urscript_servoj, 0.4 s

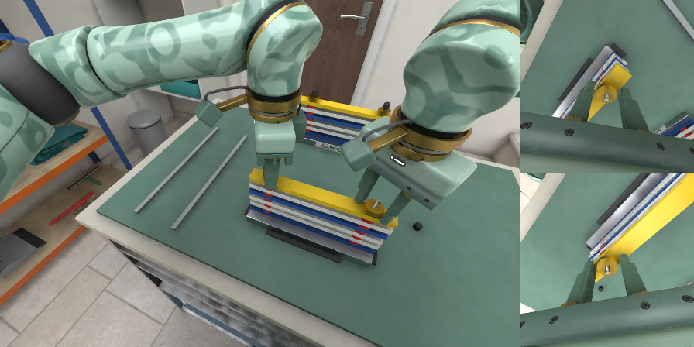R joints 132 37 -108 123 -96 94 -81, 393 -132 147, 1 0 -100, 73 68 1, 35. L joints 106 19 -81 104 -126 124 144, 439 33 146, 1 0 -100, 98 18 1, 35. Torso joints 269. Base. Head 8 46. Camera 174 12 424, 68 10 -73, 14 -99 0
servoj([2.3108, 0.6470, -1.8775, 2.1541, -1.6828, 1.6470, -1.4109]) # right
rq_move(173) # right
servoj([1.8576, 0.3238, -1.4081, 1.8089, -2.1916, 2.1559, 2.5097]) # left
rq_move(173) # left
set_torso([0.269])
set_base([0.000, 0.000, 0.0000])
set_head([0.1433, 0.8110])

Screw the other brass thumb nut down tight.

servoj([2.3069, 0.6447, -1.8829, 2.1507, -1.6854, 1.6426, -1.2964]) # right
rq_move(220) # right
servoj([1.8691, 0.3251, -1.4284, 1.8034, -2.1646, 2.1284, 2.4014]) # left
rq_move(217) # left
set_torso([0.270])
set_base([0.000, 0.000, 0.0003])
